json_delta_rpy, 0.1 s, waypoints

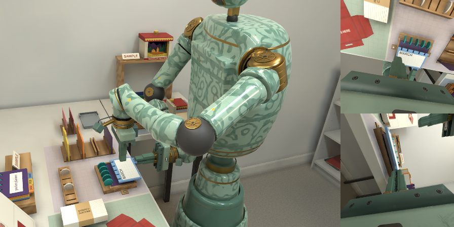R 355 -10 833, 100 7 1, -1 1 100, 4. L 440 105 937, 0 -1 -100, 8 -100 1, 0. Base. Camera 628 980 1546, -33 -83 -44, -94 33 8

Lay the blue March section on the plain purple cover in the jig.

{"right": {"position": {"x": 3.7, "y": -0.5, "z": -1.5}, "rotation": {"roll": 0.2, "pitch": 0.1, "yaw": 0.0}, "grip": 0.00}, "left": {"position": {"x": 1.0, "y": -0.7, "z": -0.7}, "rotation": {"roll": 0.0, "pitch": -0.2, "yaw": 0.1}}, "base": {"forward": 0.2, "left": -0.1, "turn_left": 0.0}}
